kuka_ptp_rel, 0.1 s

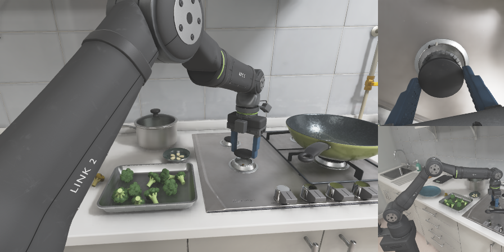R joints -8 57 48 0 76 8, 728 94 57, 0 0 -100, 0 -100 0, 62. Camera 147 -192 372, 70 63 -34, 67 -75 -2

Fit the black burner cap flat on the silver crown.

PTP_REL {A1 0.00, A2 0.22, A3 0.32, A4 0.00, A5 -0.56, A6 0.00}
GRIP(52.5)
